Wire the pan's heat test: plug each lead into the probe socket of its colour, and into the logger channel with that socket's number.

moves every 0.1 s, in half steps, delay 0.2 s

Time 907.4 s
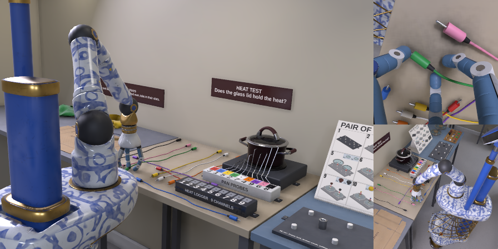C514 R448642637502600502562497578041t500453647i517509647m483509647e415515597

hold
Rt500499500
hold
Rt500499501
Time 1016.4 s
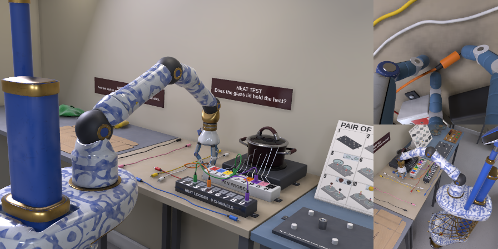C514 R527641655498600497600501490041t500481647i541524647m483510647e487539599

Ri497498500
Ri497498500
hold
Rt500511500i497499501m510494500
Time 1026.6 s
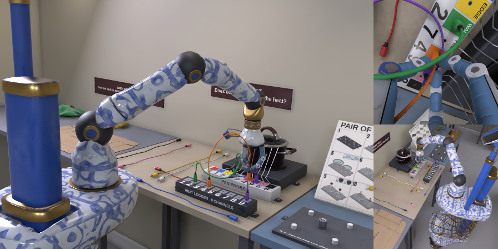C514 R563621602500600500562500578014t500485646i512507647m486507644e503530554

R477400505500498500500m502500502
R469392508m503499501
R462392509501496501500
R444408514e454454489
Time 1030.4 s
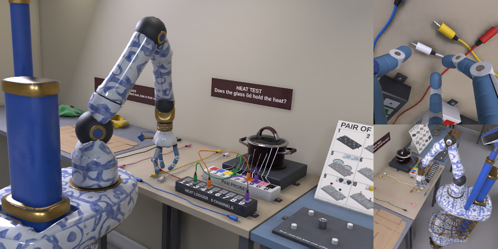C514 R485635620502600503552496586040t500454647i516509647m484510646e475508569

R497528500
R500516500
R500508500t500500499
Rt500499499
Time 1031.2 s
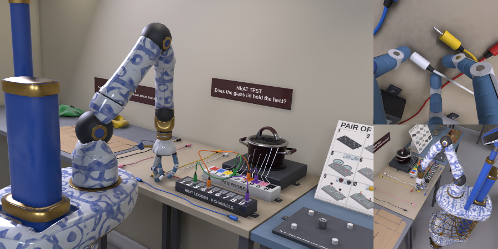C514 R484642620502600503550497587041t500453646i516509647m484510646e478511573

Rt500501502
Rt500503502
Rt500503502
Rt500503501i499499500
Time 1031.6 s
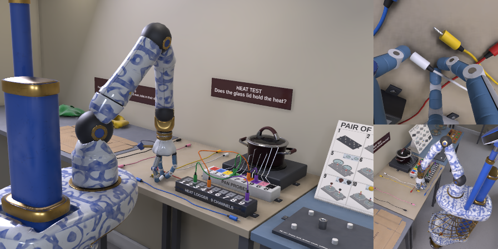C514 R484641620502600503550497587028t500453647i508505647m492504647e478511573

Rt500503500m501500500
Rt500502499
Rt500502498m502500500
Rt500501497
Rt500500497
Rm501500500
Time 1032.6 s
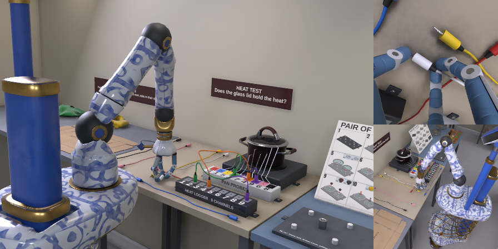C514 R484642620502600502550497587027t500453645i508504647m493504647e478511573

R505492509447500531500t500501501
R503492509438498537500
R501492510432498539500
R505494509432500539500
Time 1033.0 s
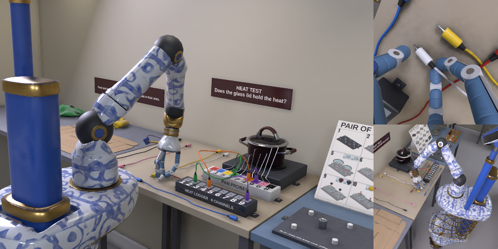C514 R485640620482593468546537581027t500453647i508504647m493504646e490525581

R504498507438500534500e520628580
R501500504450500528500
R501500501468500516500
hold
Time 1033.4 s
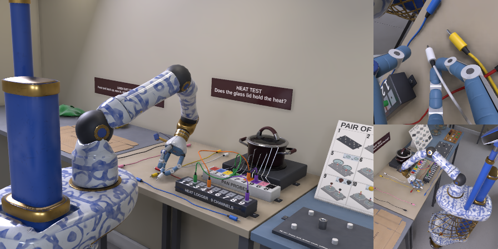C514 R485638621463567436533574558027t500453647i508504647m493504646e494545595

R499500499
hold
hold
hold
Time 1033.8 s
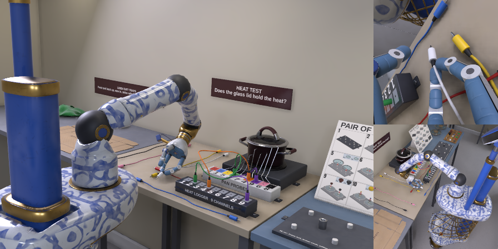C514 R485638621460559430529581551027t500453647i508504647m493504646e494554600

hold
hold
Rt500513500
Rt500519503
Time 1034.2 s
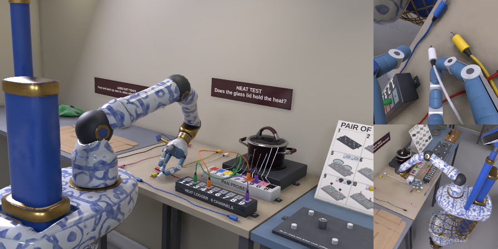C514 R485638621460559430530581551027t500453647i508504647m493504646e494554600

hold
Rt500519501
Rt500521497
hold
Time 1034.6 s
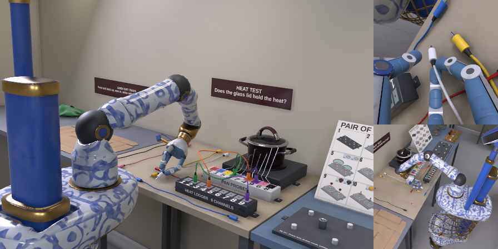C514 R485638621460559430530581551014t500473650i508504647m493504646e494554600

Rt500510498
Rt500504499
Rt500505499i499500499m501499501
Rt500506499i498499499m501498501
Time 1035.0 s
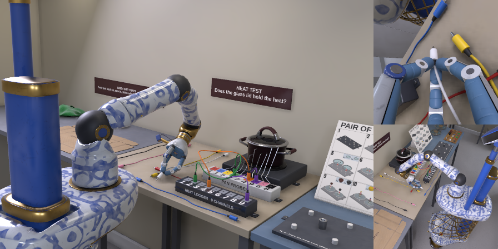C514 R485638621460559430530581551004t500488647i508504647m493505646e494554600

Rt500507498i498498498m502497501
Rt500507497i497497497m502496499
Ri496496497m503495498
Rt500505496i496494497m503495496
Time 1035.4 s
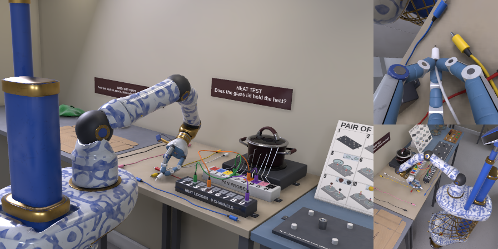C514 R485638621460559430530581551002t500491647i508505647m492505648e494554600

hold
hold
hold
hold
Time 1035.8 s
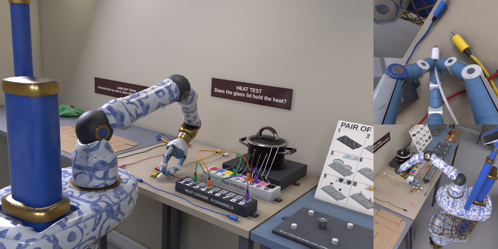C514 R485638621460559430530581551002t500490647i507504646m492504647e494554600

R500492500501498501500
R500482500503498503500
R497464494507496504500
R495448489511492506500
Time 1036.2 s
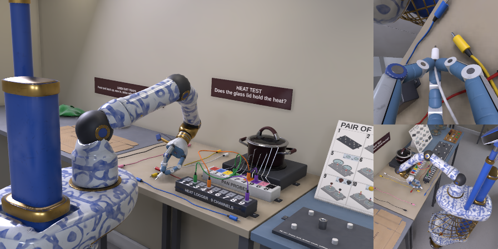C514 R485637621460559430528580552002t500490647i507504646m492503647e494553599

R487432474518488510500
R479422457522484515500
R471412440528478518500e490396413
R465406431532474519500e479392399
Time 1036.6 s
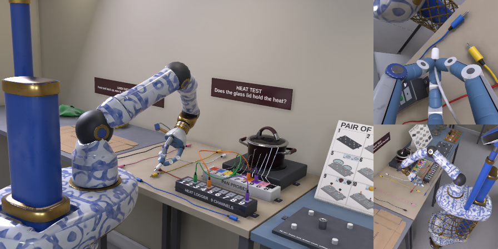C514 R483625617462564434520576562002t500490647i507504646m492503647e494542593

R467406430532472519500e462396396
R475410436531472518500e450408401
R498428458531470518500
R529446484531470518500
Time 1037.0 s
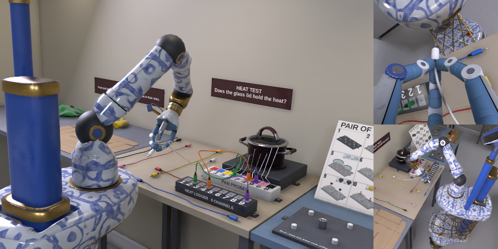C514 R476604602466575444495558581002t500490647i507504646m492503647e486515568

R563468514529468516500
R588482538529468514500
R603492545531466512500
R609496543529466511500
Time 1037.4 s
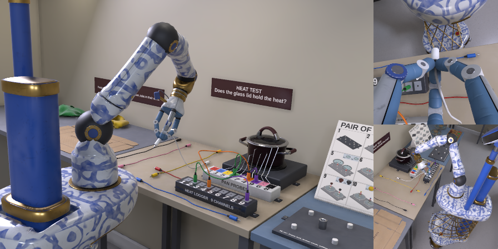C514 R487596603468583455469536588002t500490647i507504646m492503647e486512560

R611498527529466508500
R613498512530464505500e543540484
R615498493530462505500
R618500479530462505500
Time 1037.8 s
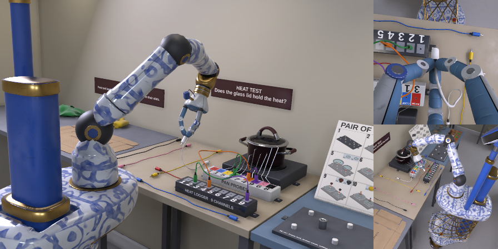C514 R511595610472590466446514583002t500490647i507504646m492503647e496521559

R618500476528464504500
R618502479528462501500
R612508490527462499500
R603518501527462496500
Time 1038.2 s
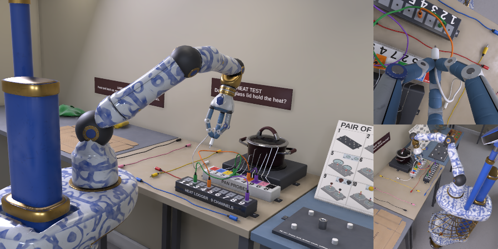C514 R536595606476595478425496566002t500490647i507504646m492503647e503529554

R585542511527462496500
R566564515526462495500
R544578511523464495500e527548480
R524580508520466495500
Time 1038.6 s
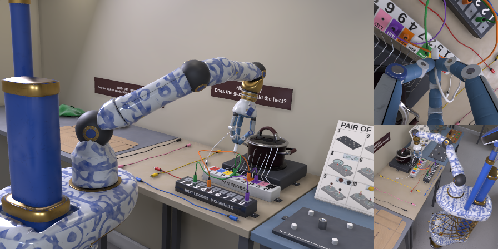C514 R553601607480597490411487544002t500490647i507504646m492503647e508537554

R511566503517472495500t500501500i500501501m502501500
R504548502514478495500m503502500
R500530500510486496500m504503499
R500518500507492496500t500502500m504501499
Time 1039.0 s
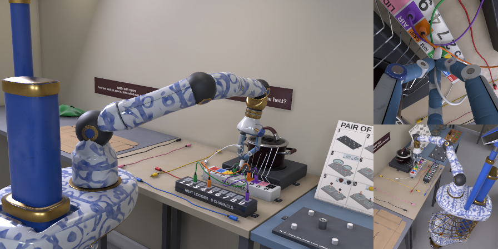C514 R558616609484599499403485521003t500490647i507504647m492504647e513545550

R500508500504496499500t500501500i498498500m501499499
Ri496497499
Rt500500499i495496497
Ri495496496
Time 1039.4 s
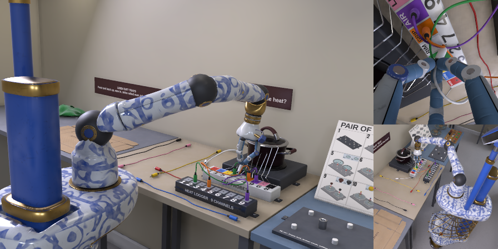C514 R558620609486599503402486515003t500490647i508505648m493506647e513546546

R500500500501500499500t500500498i495496495
R500500500506500494500t500501498i496496495
R499498496510500490500t500502498m501499499
R497498491516500485500t500504499i497498497m502499499
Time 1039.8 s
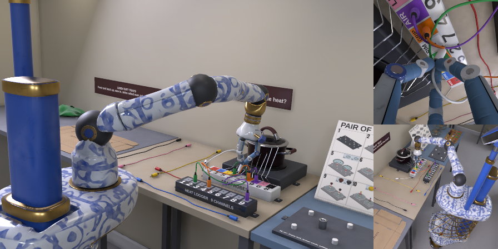C514 R558620609487599504402487515002t500489646i506503645m492504647e513546545

R496498493523500481500t500506500i498500499
R495498491526500478500t500507500i498501501m503499499
R495498491526500478500t500507500i499501503m503498499e477482423
R496500490526500478500t500505499m503496498
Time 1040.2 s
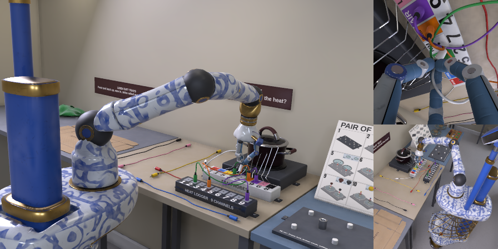C514 R558619608501598519401498513001t500491647i506504645m493506647e509540532

R496502490526500478500t500503498i499499502m504494497
R496502493522500482500
R496502496515500486500t500498499i501498498m501497499
R499502499507500493500i502498497m501496498
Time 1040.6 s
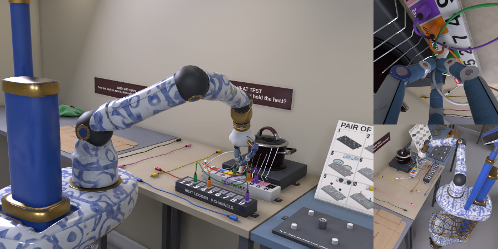C514 R557619606516592535402511514002t500491648i507505649m493505647e505537519

Ri505499498m502496497
Ri503499497
Ri501500498m502499498
Ri498501500m501500500
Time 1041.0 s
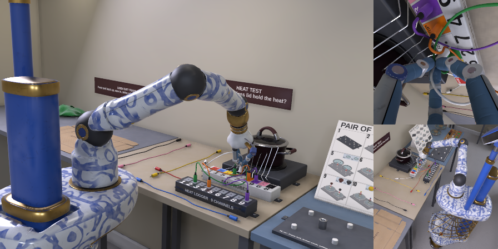C514 R557620606519591538402514515004t500489647i510503646m493503646e503537517

Ri497501502
Rm501500501
Ri496500501
Ri495500501
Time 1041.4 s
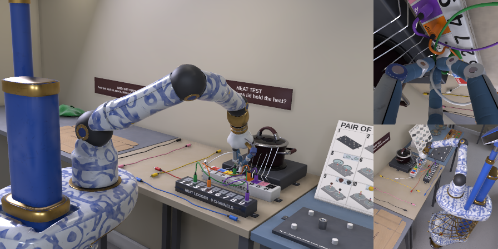C514 R557620606518591538402514515004t500489647i509504646m492504646e503537517

Ri494499500
Ri494499499m501500499
Ri495498497
Ri497498496
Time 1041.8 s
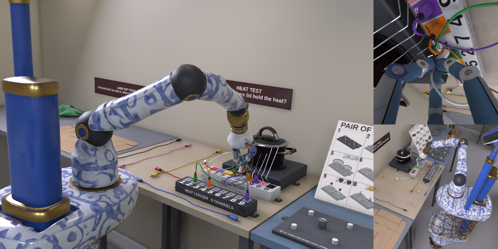C514 R557620606518591538402514515003t500489647i506504648m492504648e503537517

Ri500499496m504500497
Ri503499497m505500497
Ri504499498m503500499
Ri504499500m502500500
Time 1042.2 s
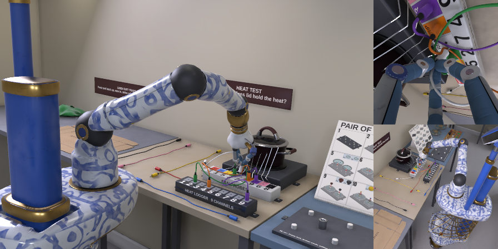C514 R557620606518591538402514515002t500489647i506504645m492504646e503537517

Ri503499502
Ri500500503
Ri498501502
Ri497501501
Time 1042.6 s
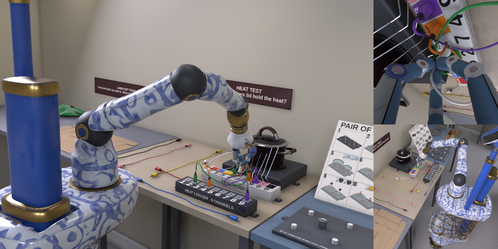C514 R557620606518591538402514515004t500489647i510503646m493504647e504537517

Ri494501500
Ri493501499
Ri492501498m501499500
Ri492501496
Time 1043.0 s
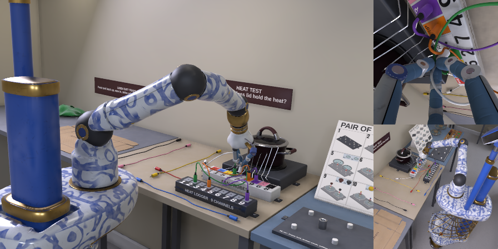C514 R557620606518591538402514515003t500489647i507504648m492505647e503537517

Ri494499495m503499498
Ri497498495m502500498
Ri502496497m502500499
Ri506495499
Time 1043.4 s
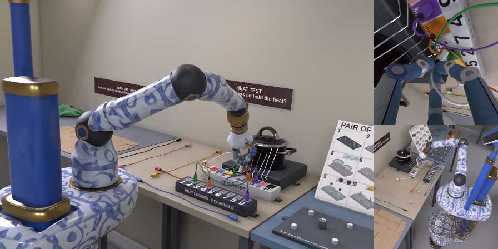C514 R557620606518591538402514515002t500489647i503505644m491504647e503537517

Ri506497502
Ri503500503
Ri500502503
hold
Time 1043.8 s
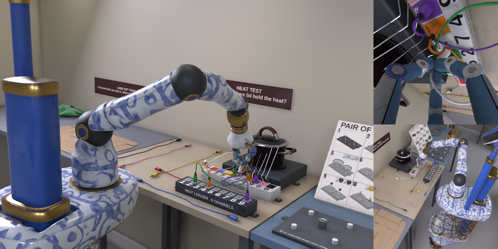C514 R557620606518591538402514515003t500489647i508502645m492505647e504537517

hold
R500494500i498501500
R500488500
R500480500494500503500i497502499
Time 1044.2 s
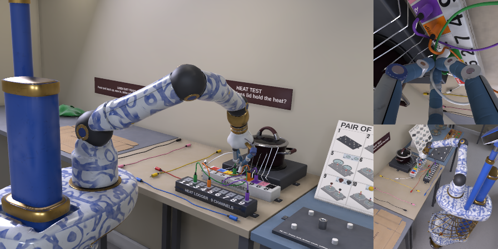C514 R557620606518591538402514515003t500489647i508503647m492505647e503537517

R501474501489500505500i497502499
R503470503479500509500i497501499
R504468504470500515500
R504468504466500516500i500499500
